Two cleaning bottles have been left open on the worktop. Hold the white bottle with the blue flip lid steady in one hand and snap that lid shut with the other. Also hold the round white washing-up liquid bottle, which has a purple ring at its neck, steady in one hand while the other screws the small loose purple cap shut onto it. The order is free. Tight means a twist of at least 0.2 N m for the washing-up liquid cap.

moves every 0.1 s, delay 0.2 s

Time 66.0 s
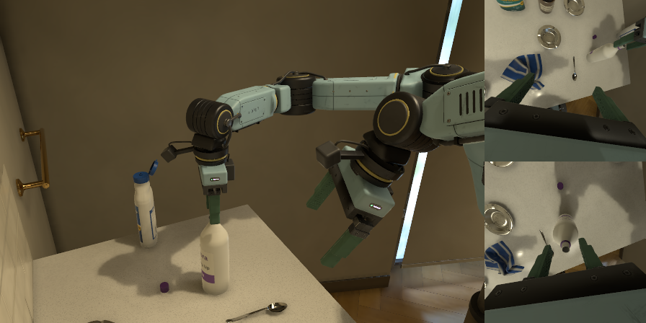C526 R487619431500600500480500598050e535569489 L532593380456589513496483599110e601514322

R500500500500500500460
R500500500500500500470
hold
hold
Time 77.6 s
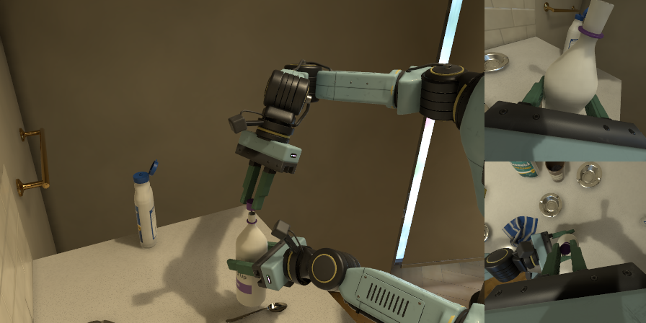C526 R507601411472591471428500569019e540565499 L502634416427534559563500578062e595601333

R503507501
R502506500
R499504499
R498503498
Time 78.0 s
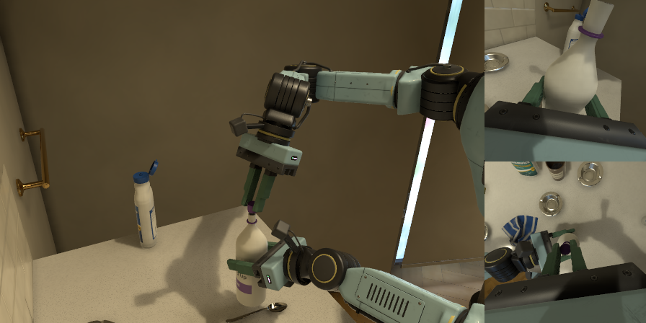C526 R507603411472591471428500569019e540565499 L502634416427534559563500578062e595601333

R498503498
R498504499
R499504500
R501505500
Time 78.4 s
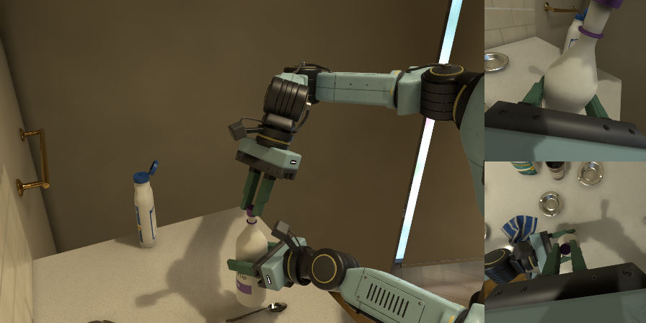C526 R507604410472591471428500569019e540566498 L502634416427535559563500578062e595601333

R502505501
R501503500
hold
R500501500
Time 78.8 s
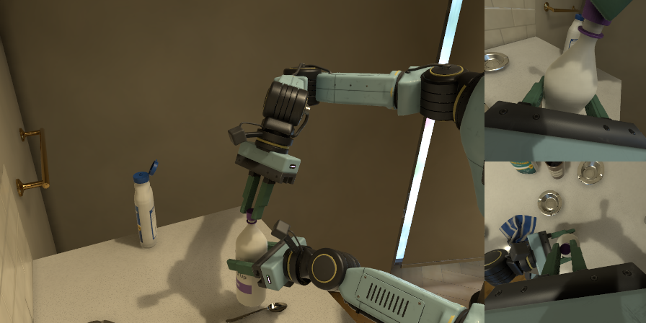C526 R507606411472591471428500569019e540567499 L502634416427534559563500578062e595601333

hold
R500501500500500500521
hold
hold
hold
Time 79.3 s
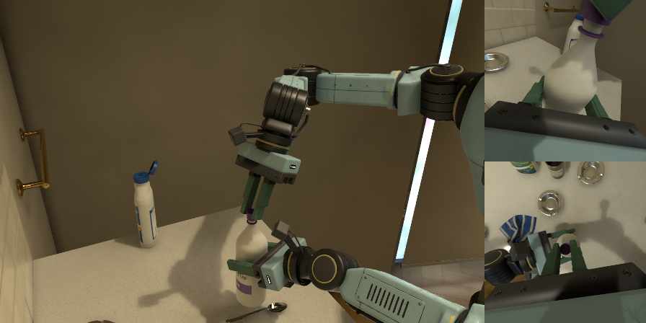C526 R507606411472592471428500570028e540567499 L502634416427534559563500578062e595601333

R500500500501500499500
R501501501505500495500
R501501501510500490500
R500501501513500488500
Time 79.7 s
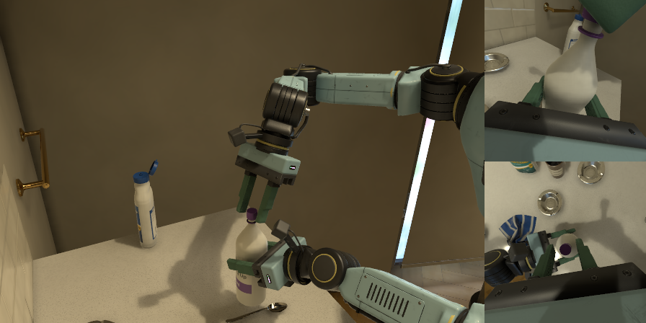C526 R507606411474592472428500569040e539567497 L502634416427534559563500578062e595601333

R500501501513500488500
R501500501513500487500
R501499502512500488500
R501500501508500493500e494495483
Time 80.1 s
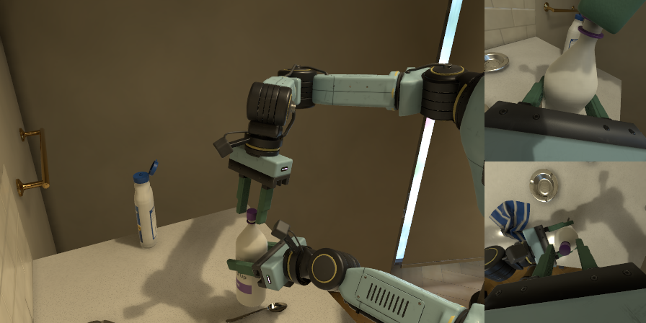C526 R507607411491599490428500569040e534565486 L502634416427534559563500578062e595601333

hold
hold
hold
R501500500500500500460
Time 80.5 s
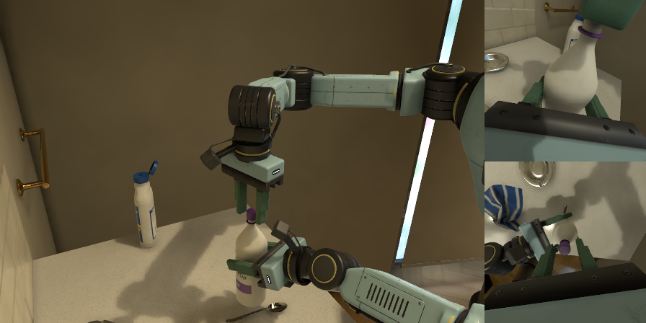C526 R507607411500600500428500569040e532564481 L502634416427534559563500578062e595601333

hold
hold
R501500501500504500500
R501500500500522500500
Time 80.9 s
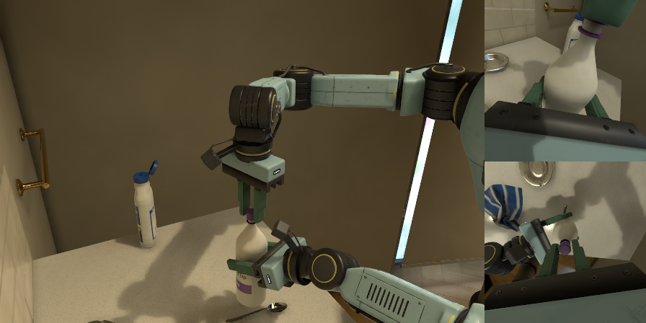C526 R508607411500600500428500569019e532564481 L502634416427535559563500578062e595601333

R500500500500540500500
R500500500500548500500
R500500500499550500500
R501500500499551500500
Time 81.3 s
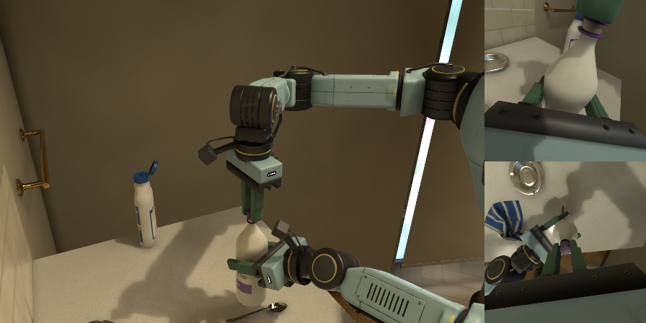C526 R508607412500600500462500593019e532564481 L502634416427535559563500578062e595601333

R501500500500550500500
R500500500500550500500e500497501 L500499500501500500500
R500500500499551500500
R500500500499551500500 L500499500
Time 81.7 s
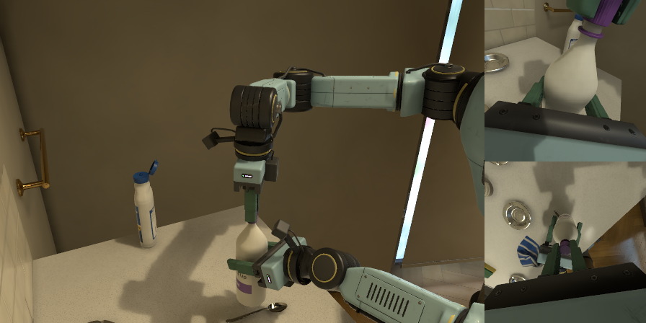C526 R508607412500600501537499593019e532564481 L502634416427534559563500578062e595601333

R501500500499550500500
R500500500499550500500
R500500500499551500500
R500500500500551500500
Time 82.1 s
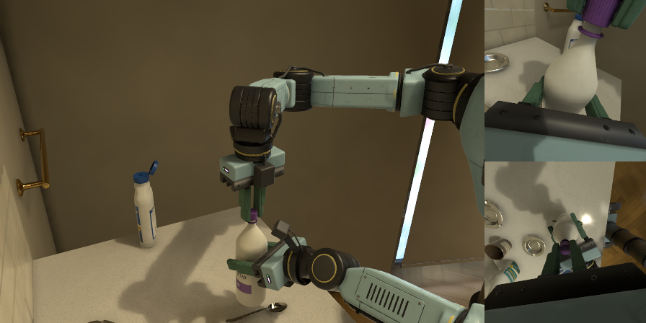C526 R508607412500600500591500540019e532565481 L502634416427534559563501578062e595601333

R500500500500551501500
R500500499499550501500
R500500500499550501500
R500500500500550501500
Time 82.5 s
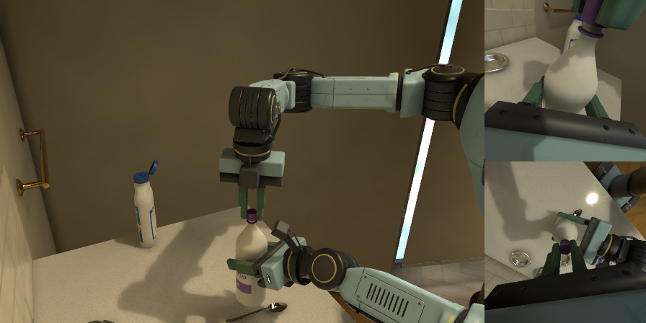C526 R508607412500600501593500464019e532566481 L502634416427534559563500578062e595602333

R500500500500550501500
R500500500500551501500
R500500500500551501500e500499500
R500500500500550500500
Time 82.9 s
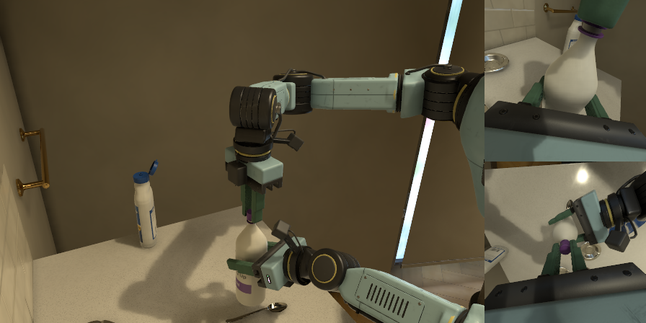C526 R508607412500600500542500409019e533566481 L502634416427534559563500578062e595602333

R500500500500550500500
R500500500500551501500
R500500500500551501500
R500500501500551500500
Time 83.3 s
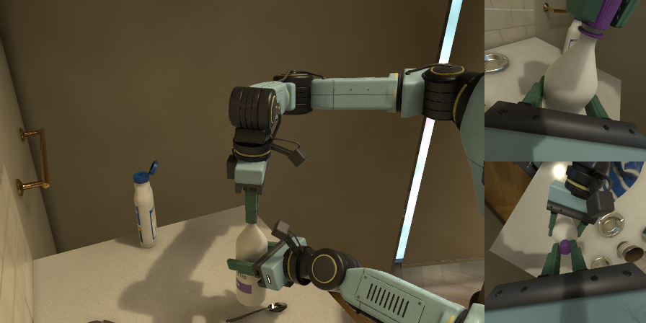C526 R508608412500600500467500405019e533567481 L502634416427534559563500578062e595601333

R500500500500551500500
R500500500500551500500
R500500500500549500500e500497501
R500500500500532500500
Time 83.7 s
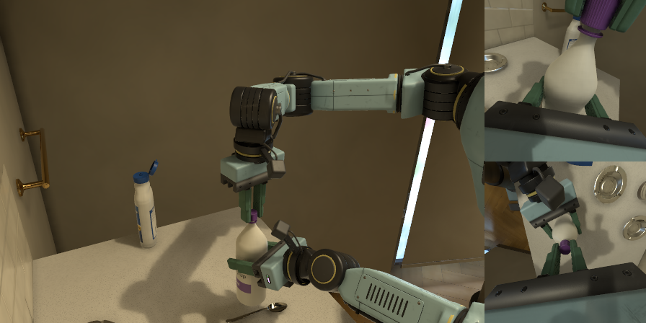C526 R508608412500600500411500454019e533568481 L502634416428534561565501576062e594600333

hold
hold
hold
L499499499501498499540
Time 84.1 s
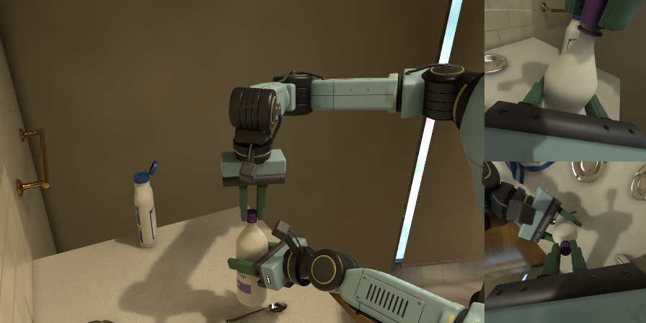C526 R508608412500600501401500487019e532567481 L502634416428534561565501576061e594600333

L499499499501498499540
L499500499500498499540
L501501501500499499532
hold
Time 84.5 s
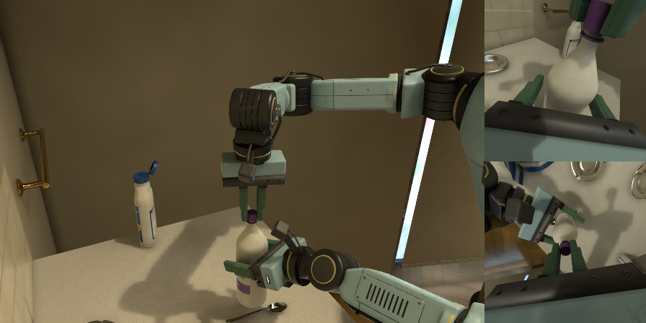C526 R508608412500600500401500489019e533567481 L502634416428534560564500577092e594600333

hold
R492499508 L508494494
R478500521 L521481483
R469502530 L527474478498499498500
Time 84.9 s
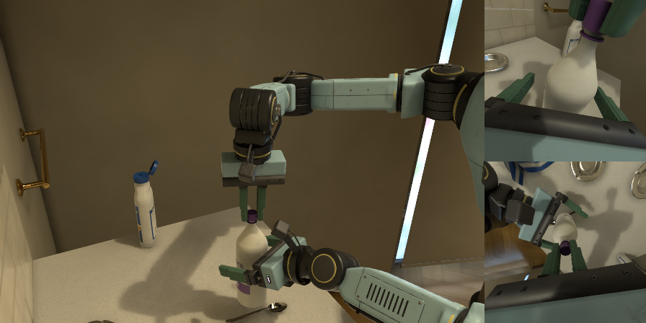C526 R506608413501600500401501489019e533567482 L503633415428534560563500577110e595601331

R467502532 L527473481496500494500
R469504530 L523476486493500491500
R473508525 L519480490490500488500
R482512517 L517481492489500486500
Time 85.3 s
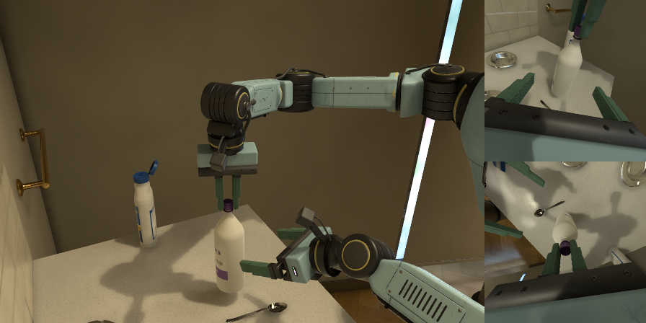C526 R492610426501600500401501489019e535567487 L514621406430543556563500578110e597594316

R492516508 L517481493489500485500
R498516502 L517482493488500485500
R500513501 L517482493488500485500
R500508500 L513486495491500488500
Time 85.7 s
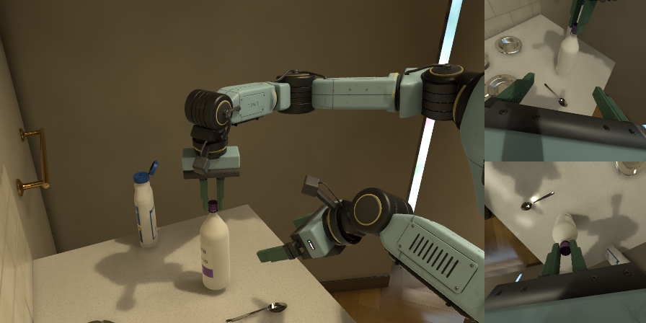C526 R487617431500600500401500489019e535569488 L522613403441566547562499579110e592575313

R500503500 L507493498495500494500
hold
hold
hold
